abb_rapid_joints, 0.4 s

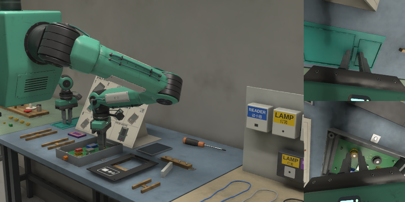R joints 65 22 -104 110 -122 77 -26, 409 -24 35, 1 0 -100, -87 -50 -1, 18. L joints 59 60 -88 85 75 -65 -62, 562 454 18, -1 1 -100, -100 0 1, 23. Torso joints 783. Base. Camera -654 -1344 638, 70 68 -23, 70 -72 0
T_ROB_R: MoveAbsJ [64.7,22.3,-104.1,109.6,-121.6,77.0,-26.0], vmax, fine, tool0;
T_ROB_R: g_MoveTo 18.1;
T_ROB_L: MoveAbsJ [59.1,60.1,-87.7,84.9,75.5,-64.9,-62.3], vmax, fine, tool0;
T_ROB_L: g_MoveTo 23.1;
Set_torso [783.3];
Set_base [0.0,0.0,0.0];

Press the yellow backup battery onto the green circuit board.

T_ROB_R: MoveAbsJ [63.6,22.1,-104.7,107.9,-122.5,75.8,-26.7], vmax, fine, tool0;
T_ROB_R: g_MoveTo 0.3;
T_ROB_L: MoveAbsJ [59.2,60.0,-87.6,84.7,75.5,-64.9,-62.5], vmax, fine, tool0;
